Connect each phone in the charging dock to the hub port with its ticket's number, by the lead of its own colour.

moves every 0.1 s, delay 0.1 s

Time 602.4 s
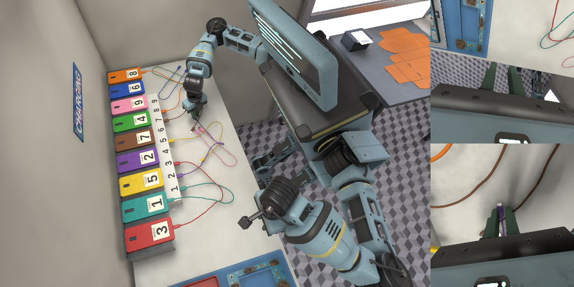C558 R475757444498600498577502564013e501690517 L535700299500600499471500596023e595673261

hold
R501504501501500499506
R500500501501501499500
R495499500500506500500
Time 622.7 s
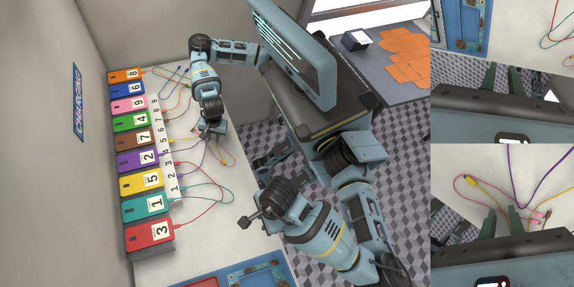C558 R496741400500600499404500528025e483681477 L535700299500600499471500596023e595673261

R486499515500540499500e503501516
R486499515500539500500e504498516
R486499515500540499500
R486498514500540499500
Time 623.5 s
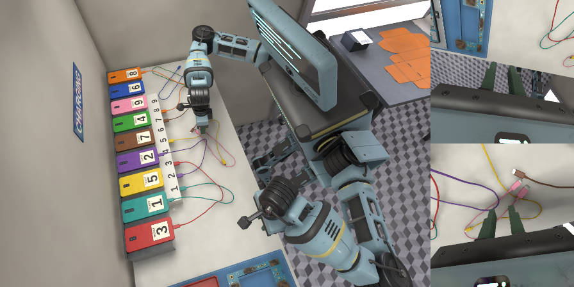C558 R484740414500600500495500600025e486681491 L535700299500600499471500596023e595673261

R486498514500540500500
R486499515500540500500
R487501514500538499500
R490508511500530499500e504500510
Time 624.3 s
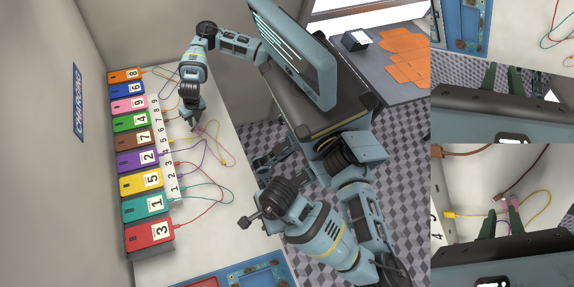C558 R474744424500600500579500562025e490682499 L535700299500600499471500596023e595674261

hold
hold
hold
R505511495500501500494
R508524491500503500500
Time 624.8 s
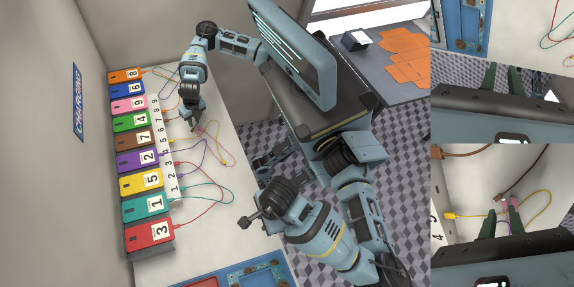C558 R474744424500600500579500561025e490682500 L535700299500600499471500596023e595673261

R508531491500503500500
R506530493500502500500
R503523497
R500514499
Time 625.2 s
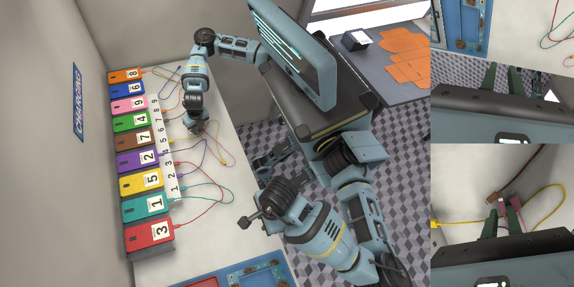C558 R478757420500600500581500558019e488688496 L535700299500600499471500596023e595674261

hold
R500503500
hold
hold
R500502500500500500481
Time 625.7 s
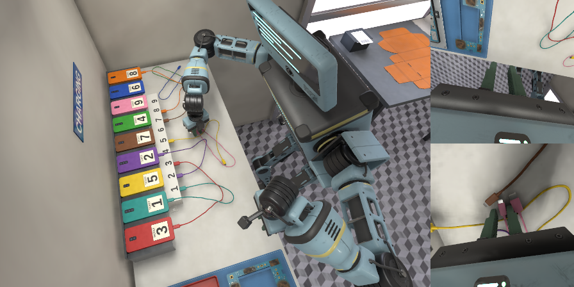C558 R478759420500600500581500558019e488690495 L535700299500600499471500596023e595673261

R500501500
hold
hold
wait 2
R501487500e500490501
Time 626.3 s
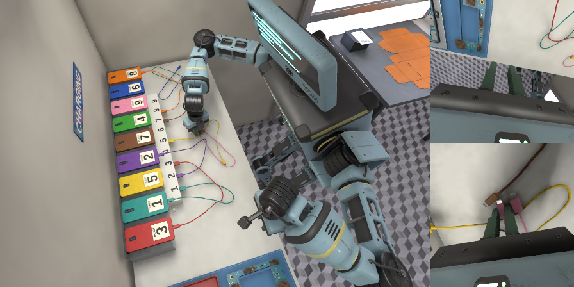C558 R478759420500600500581500558011e488690495 L535700299500600499471500596023e595674261

R505472500499498500500
R514461499500495500500
R522456498500492500500
R526454497500488500500
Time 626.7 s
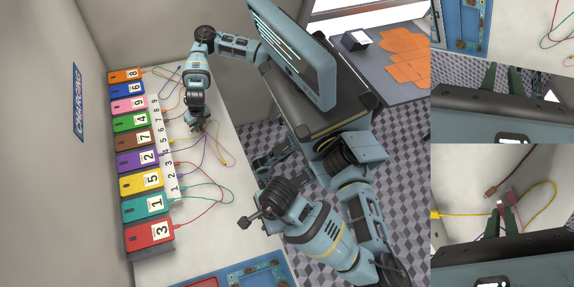C558 R481748420500600500579500561011e488685497 L535700299500600499471500596023e595674261

R526454497500485500500e501476496
R518453496501483500500e501473496
R506452498501480500500
R487463508500476500500
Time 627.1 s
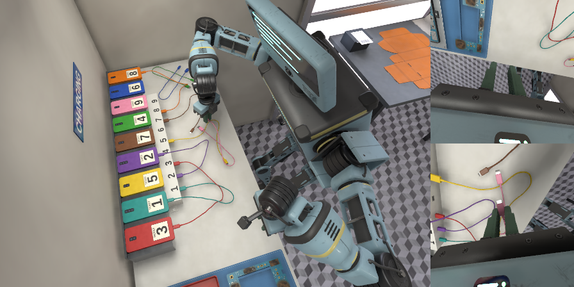C558 R491727418499600500564501577011e489674496 L535700299500600499471500596023e595673261

R470481519500474499500
R459495526500477500500
R457507529500480501500
R457512529500480501500
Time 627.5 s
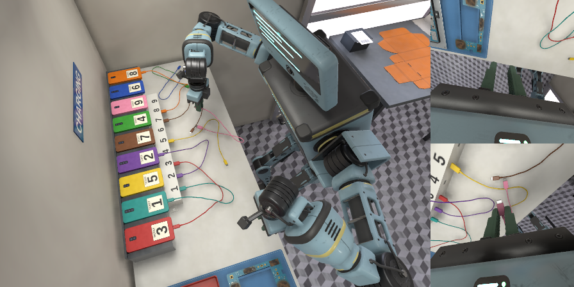C558 R480717425500600499533500594011e492672501 L535700299500600499471500596023e595673261

R457512529500480501500
R457512530500481501500e505506510
R457512530501481501500e503504506
R457511529501480501500e501507503
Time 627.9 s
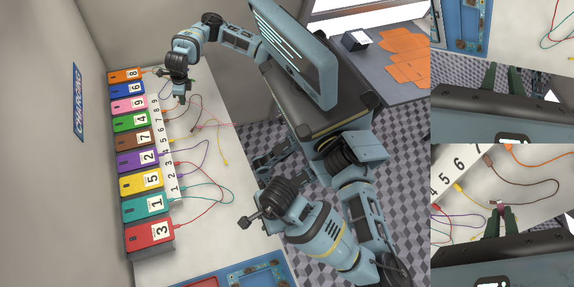C558 R461722438501600499504501600011e495677508 L535700299500600499471500596023e595673261

R456512527500481501500e499505499
R456518520500485501500
R457521510500489501500
R462519500500494501500
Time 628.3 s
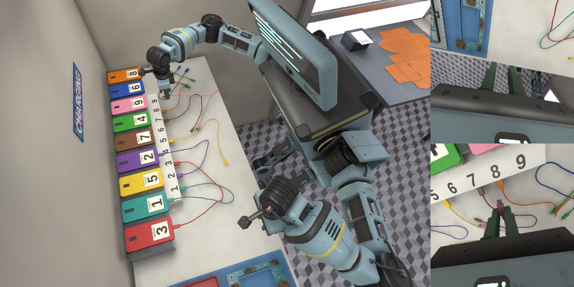C558 R442728450501600499477501597011e494680507 L535700299499600499471501596023e595673261

R470512493
R484506494
R495502497
hold
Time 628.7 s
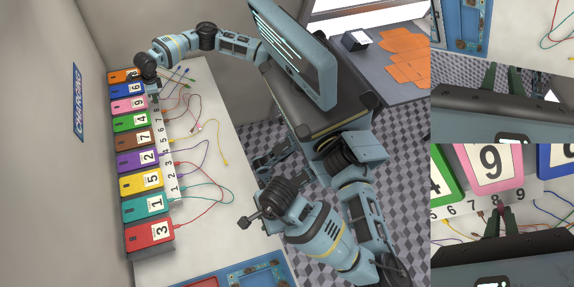C558 R429734450500600500472500596011e489682498 L535700299500600499471501596023e595673261

hold
hold
R500500499
R500499498
hold
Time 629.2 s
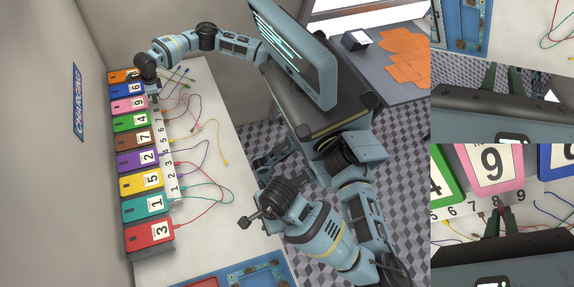C558 R429734449500600499472500596011e489682498 L535700299500600499471500596023e595673261

hold
hold
R497500503
R493501505
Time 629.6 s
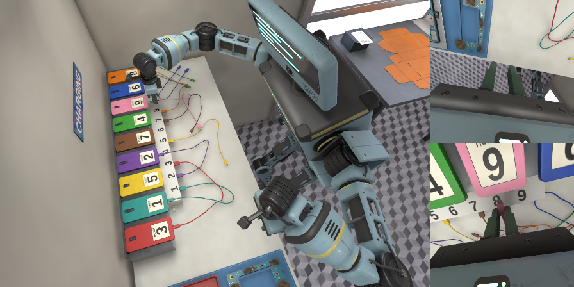C558 R429734449500600499472500596011e489682498 L535700299500600499471500596023e595673261

R492501503
R493500499
R492500497500500501500
R490500497500500502500
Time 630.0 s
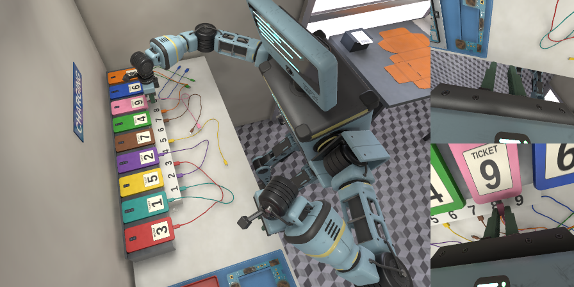C558 R426734450500600499472501596011e488683496 L535700299500600499471501596023e595673261

R490501497
R489501497499500502500
hold
hold
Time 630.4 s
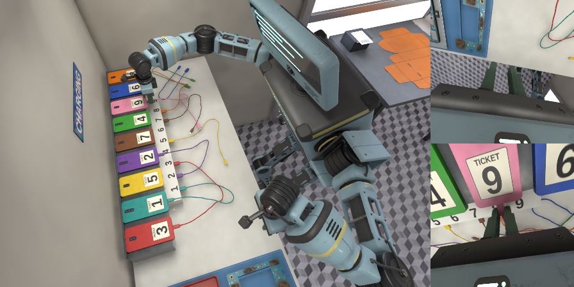C558 R424734450500600499471501596011e487683493 L535700299499600499472500596023e595673261

R497500499500500501500
R501500500501500500500
R502500500
hold
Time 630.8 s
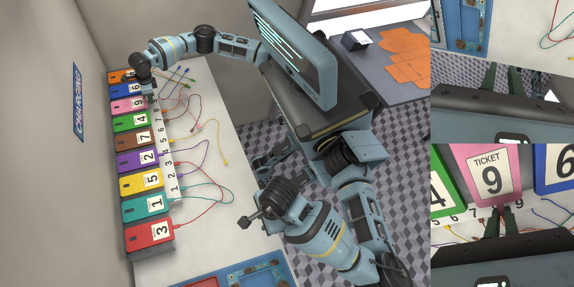C558 R424734450500600500471500596011e487683494 L535700299500600499471501596023e595673261

hold
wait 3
R501500501
R501500502
hold
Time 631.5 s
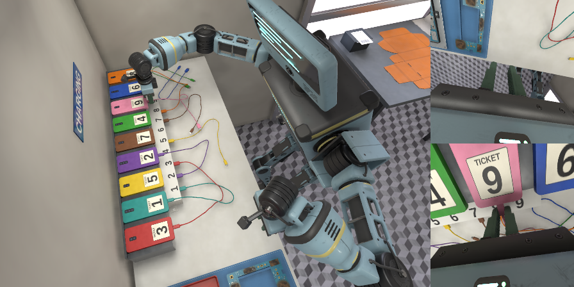C558 R424734450500600500471500596011e487683494 L535700299500600499471500596023e595673261

hold
hold
R500500500500500500516
hold
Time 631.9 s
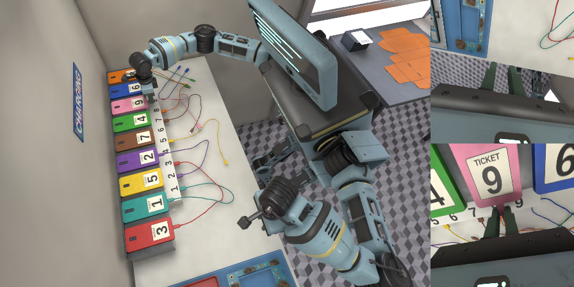C558 R424734450500600500471500596012e488683495 L535700299500600499471500596023e595673261

hold
hold
R502494500500499500500
R506481499500497500500e502489504
